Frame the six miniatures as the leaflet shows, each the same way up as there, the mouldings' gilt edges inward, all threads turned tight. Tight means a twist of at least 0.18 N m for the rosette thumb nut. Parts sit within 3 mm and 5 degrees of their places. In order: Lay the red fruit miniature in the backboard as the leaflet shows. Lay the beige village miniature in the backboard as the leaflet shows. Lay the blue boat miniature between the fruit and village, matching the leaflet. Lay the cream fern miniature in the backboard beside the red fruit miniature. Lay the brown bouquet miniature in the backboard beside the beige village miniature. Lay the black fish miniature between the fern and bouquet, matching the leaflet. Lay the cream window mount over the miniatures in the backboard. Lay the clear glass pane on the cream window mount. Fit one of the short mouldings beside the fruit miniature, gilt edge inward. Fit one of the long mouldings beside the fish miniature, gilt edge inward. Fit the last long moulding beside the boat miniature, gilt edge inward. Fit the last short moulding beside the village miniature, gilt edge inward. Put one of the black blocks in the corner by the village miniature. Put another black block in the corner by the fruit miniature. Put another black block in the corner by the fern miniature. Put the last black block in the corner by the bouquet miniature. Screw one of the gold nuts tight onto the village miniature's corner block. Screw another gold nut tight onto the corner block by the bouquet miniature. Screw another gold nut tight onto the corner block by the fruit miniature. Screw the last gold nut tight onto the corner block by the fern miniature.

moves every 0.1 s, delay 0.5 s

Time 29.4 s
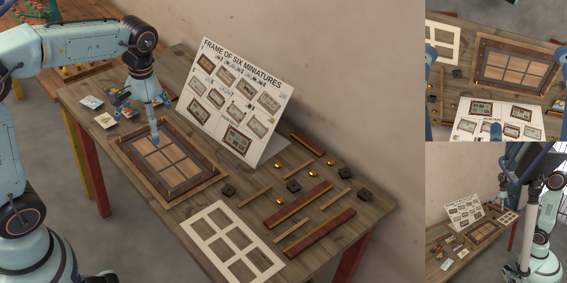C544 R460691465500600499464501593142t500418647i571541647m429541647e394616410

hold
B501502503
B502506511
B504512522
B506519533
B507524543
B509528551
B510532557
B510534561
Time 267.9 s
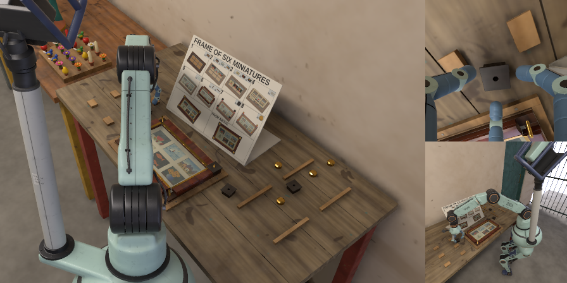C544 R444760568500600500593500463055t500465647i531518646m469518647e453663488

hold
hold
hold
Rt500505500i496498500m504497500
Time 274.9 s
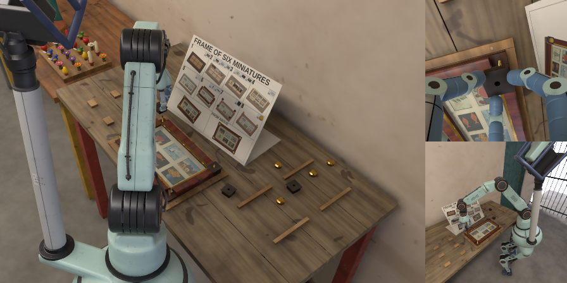C544 R459745549500600500599500486032t500477645i521512646m479512645e461642472

R500503500
hold
hold
R500503499
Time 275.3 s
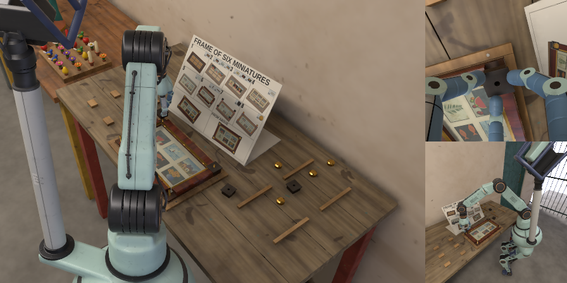C544 R460751550500600501599500484032t500476645i521511645m479512645e461644474

hold
R501503498
R501502498
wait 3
R500506500
R500512501
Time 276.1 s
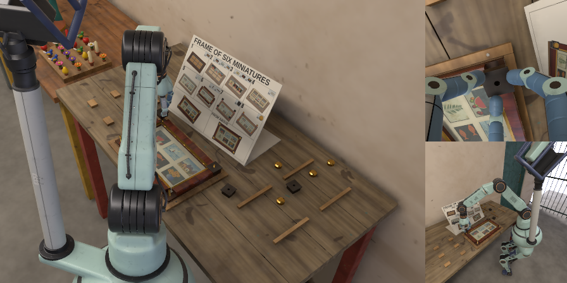C544 R460751550500600501599500484032t500476646i521511645m479512645e461644474

R500514501500499500500
R500512500500498500500
R500507499
hold
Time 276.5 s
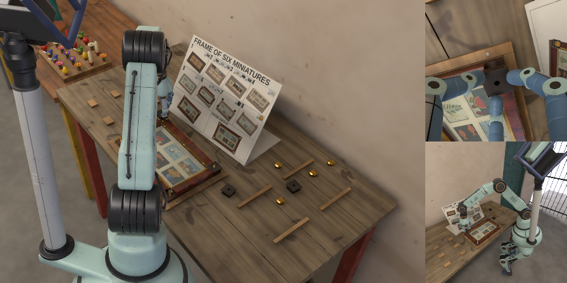C544 R460752549500600501599500484031t500476646i521511645m480512645e461644474

hold
hold
hold
Rt500502499i496498498m504497499
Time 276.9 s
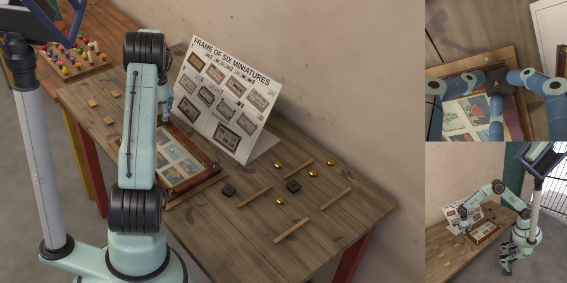C544 R460757549500600500599500486031t500476646i521511645m480512645e461646476

Rt500496500i503502500m497501501
Rt500491501i507505501m492504501
Rt500491501i509505501m491505501
Rt500493501i506504501m494504501
Rt500498501
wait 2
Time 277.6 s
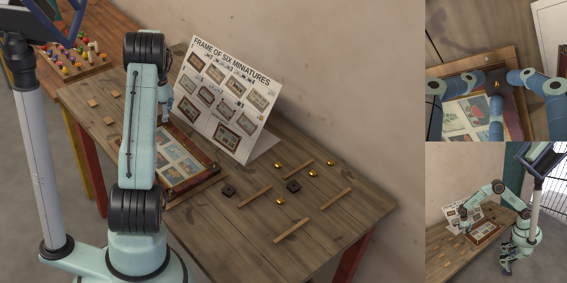C544 R460757549500600501599500486032t500476645i521511645m479512645e461646476

hold
R502487497t500497499i503501500m497501500
R506476492
R517478478t500498500
R527487464
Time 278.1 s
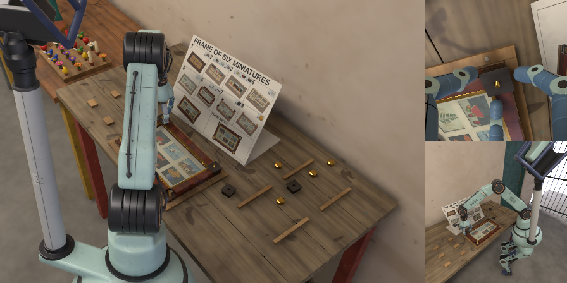C544 R460757549500600501599500486050t500467647i528517646m472517646e461647476

R532494456500501500500
R533498455
R534500454499501500500
R534500455499501500500
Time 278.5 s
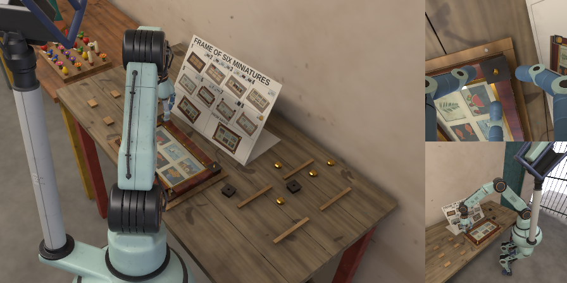C544 R462751547500600501599500486055t500464646i531517646m469518647e462643474

R536500456499501500500
R538500459499501500500
R541500462499501499500
R543500464499501499500
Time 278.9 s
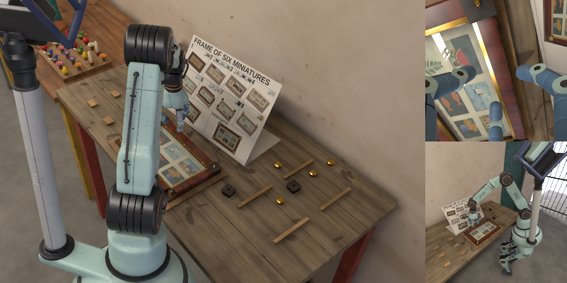C544 R476749527500600501599500485056t500464647i531518646m469518647e467633460

R545500466499501499500
R548500470
R551501473499501499500
R552501476
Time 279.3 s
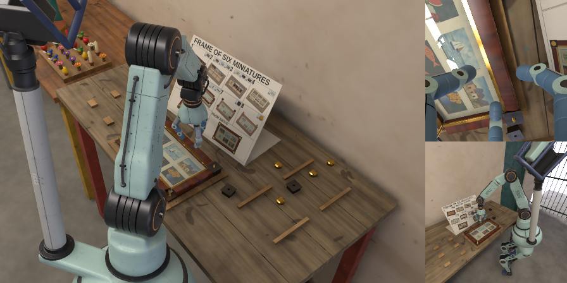C544 R491749508499600501599501483056t500464647i531518646m469518647e471626449

R554500479499501499500
R554500481
R555500483500501499500
R555500484
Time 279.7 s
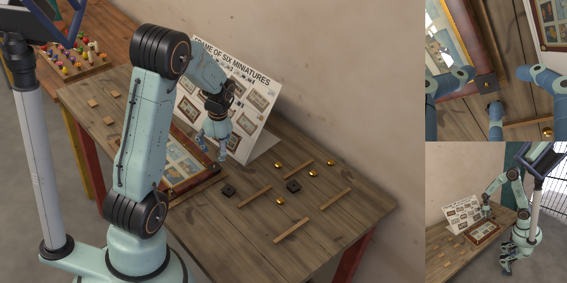C544 R511749493500600501598501482056t500464647i531518646m469518647e475624443

R555501483499501499500
R555501483
R553502484
R548505485500501500500
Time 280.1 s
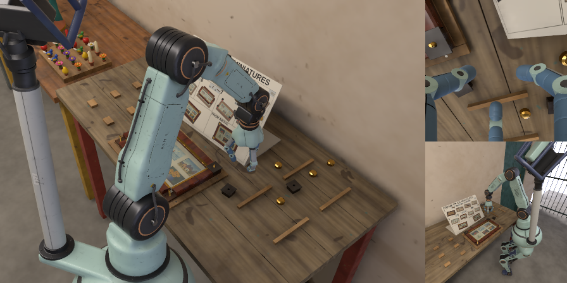C544 R533749483500600500598501481056t500464647i531518646m469518647e484626442

R532513490
R515518495
R505513499
hold
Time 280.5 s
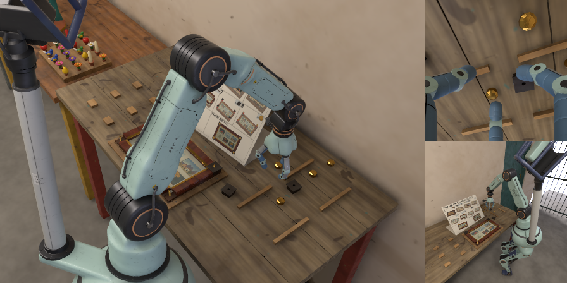C544 R557749475500600500598500479056t500464647i531518646m469518647e496631443

R500500500500500499500
hold
R500501500
R500509501
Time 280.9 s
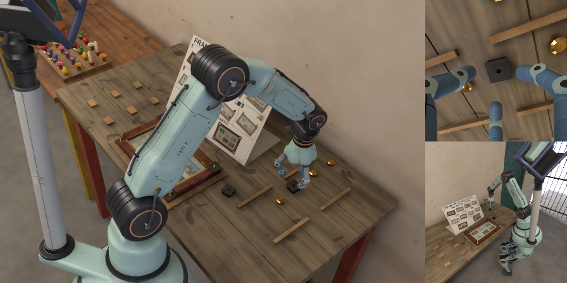C544 R569754471499600500598501479056t500464647i531518646m469518647e506638443

R500516501
R500516500
R500512500500501500500
R500508500
